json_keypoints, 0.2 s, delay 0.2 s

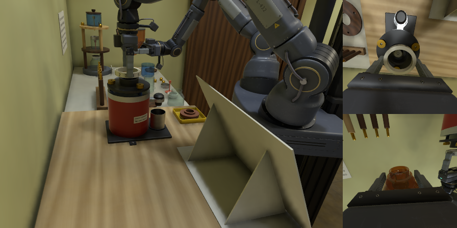R 620 -247 262, 82 57 0, -57 82 0, 79. L 577 25 244, 0 0 -100, -34 94 0, 87. Base. Camera 406 836 470, 1 -91 -42, -100 -5 7
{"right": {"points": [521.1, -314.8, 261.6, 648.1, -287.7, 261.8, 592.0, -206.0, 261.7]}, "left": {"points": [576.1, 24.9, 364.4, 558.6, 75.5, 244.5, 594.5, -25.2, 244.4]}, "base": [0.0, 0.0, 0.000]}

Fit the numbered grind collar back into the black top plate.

{"right": {"points": [521.2, -314.7, 261.9, 647.7, -286.9, 262.2, 592.5, -206.6, 262.2]}, "left": {"points": [573.7, 17.0, 358.4, 557.2, 64.4, 238.2, 591.1, -30.8, 238.5]}}
